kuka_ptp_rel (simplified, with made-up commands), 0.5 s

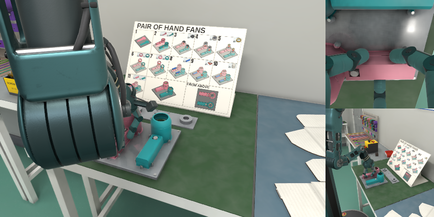R joints -63 -18 111 -36 -78 -110, 228 162 38, -3 0 -100, -100 8 3, 39, tips 0 -26 151, 21 12 151, -29 17 153. Torso joints 777. Base. Camera -22 -267 422, 59 62 -51, 72 -69 0

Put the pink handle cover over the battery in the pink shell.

PTP_REL {A1 0.03, A2 0.17, A3 -0.91, A4 -0.08, A5 0.60, A6 0.40}
GRIP(21.7)
SET_thumb({thumb_x 0.0, thumb_y 7.7, thumb_z -3.7})
SET_index({index_x -10.4, index_y -5.9, index_z -6.0})
SET_middle({middle_x 11.2, middle_y -6.6, middle_z -6.0})
